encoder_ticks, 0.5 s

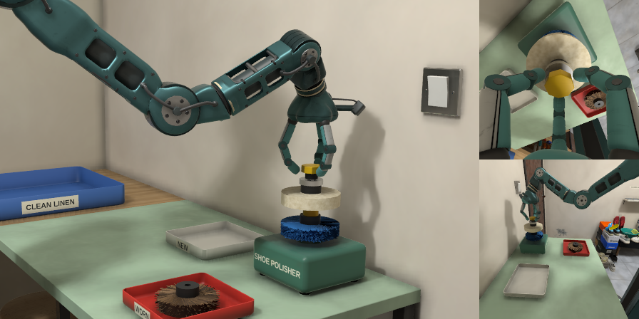R joints -10 44 77 25 -89 144, 621 145 233, 0 -1 -100, -60 -80 0, 45, tips 0 -31 152, 27 15 152, -26 15 152. Torso joints 746. Base. Camera 305 -1165 479, 13 98 -17, 99 -13 1
1931,2551,2919,2337,1034,3690,45,0,-31,152,27,15,152,-26,15,152,746,0,0,2048

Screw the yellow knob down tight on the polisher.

1959,2698,2605,2524,814,3107,49,0,-32,153,29,17,153,-27,16,153,746,0,0,2048
